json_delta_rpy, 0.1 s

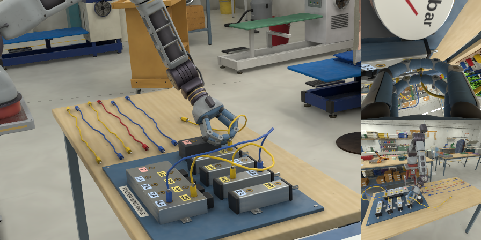R 806 -189 69, 26 -66 -71, 96 18 20, 0, tips 18 -4 131, 18 5 131, -18 7 131, -18 -7 131. Base. Camera 151 -1615 661, 32 89 -31, 93 -36 -7

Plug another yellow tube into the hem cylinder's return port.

{"arm": {"position": {"x": 0.0, "y": 0.0, "z": -0.6}, "thumb": {"thumb_x": 0.0, "thumb_y": -16.5, "thumb_z": 9.0}, "index": {"index_x": 0.0, "index_y": 20.5, "index_z": 14.5}, "middle": {"middle_x": 0.0, "middle_y": 19.5, "middle_z": 13.5}, "ring": {"ring_x": 0.0, "ring_y": -19.5, "ring_z": 13.5}}}
